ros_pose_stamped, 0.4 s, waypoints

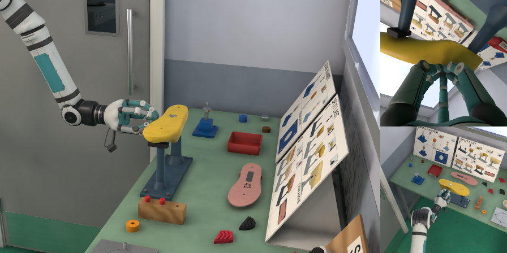R 803 221 1017, 100 2 1, -2 91 42, 10, tips 0 -14 145, 11 -4 146, 7 10 145, -8 11 146, -14 -5 146. Base. Camera 1212 -1003 1521, -22 90 -37, 97 25 3
pose: {position: {x: 0.8027, y: 0.2214, z: 1.0174}, orientation: {x: 0.142, y: 0.689, z: 0.158, w: 0.693}}
gripper: {position: 0.0104}
thumb: {thumb_x: 0.0000, thumb_y: -0.0142, thumb_z: 0.1454}
index: {index_x: 0.0113, index_y: -0.0037, index_z: 0.1461}
middle: {middle_x: 0.0067, middle_y: 0.0097, middle_z: 0.1451}
ring: {ring_x: -0.0083, ring_y: 0.0109, ring_z: 0.1461}
little: {little_x: -0.0143, little_y: -0.0045, little_z: 0.1459}
base: {forward: 0.0000, left: 0.0000, turn_left: 0.000}

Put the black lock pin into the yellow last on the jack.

pose: {position: {x: 0.8130, y: 0.2218, z: 1.0177}, orientation: {x: 0.143, y: 0.689, z: 0.158, w: 0.693}}
gripper: {position: 0.0189}
thumb: {thumb_x: -0.0010, thumb_y: 0.0108, thumb_z: 0.1274}
index: {index_x: -0.0217, index_y: 0.0053, index_z: 0.1182}
middle: {middle_x: -0.0108, middle_y: -0.0144, middle_z: 0.1225}
ring: {ring_x: 0.0088, ring_y: -0.0221, ring_z: 0.1161}
little: {little_x: 0.0237, little_y: 0.0055, little_z: 0.1119}
base: {forward: -0.0001, left: -0.0001, turn_left: 0.000}
